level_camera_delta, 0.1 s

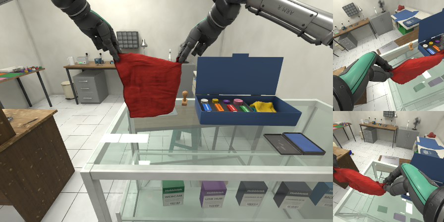R 49 75 515, -54 84 1, 2 0 100, 0, tips 15 34 125, 24 47 125, 6 47 124, -10 43 56, -22 42 51. L -160 69 508, 34 94 0, 0 0 -100, 0, tips 16 -40 125, 24 -50 126, 6 -49 126, -10 -43 56, -22 -41 51. Base. Head 0 23. Camera 365, 0 46 89, 100 0 0

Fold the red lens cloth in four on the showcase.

R501501499500499501500t501513496i498495498m500497498r500500500l500500500 L500498499500500501500t501483494i498509497m500506497r500500500l500500500 B500500500
